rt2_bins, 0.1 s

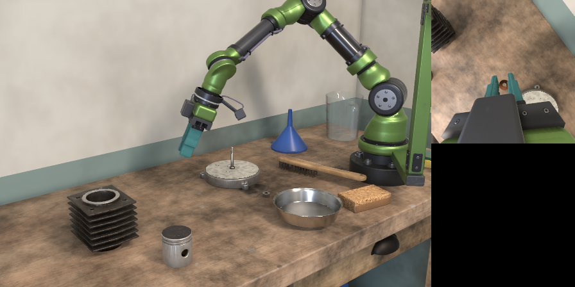R 496 186 118, 39 12 -91, 31 -95 0, 22. Camera 250 1325 509, 14 -94 -31, -99 -14 -2

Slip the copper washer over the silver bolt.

0 119 114 132 128 128 128 207
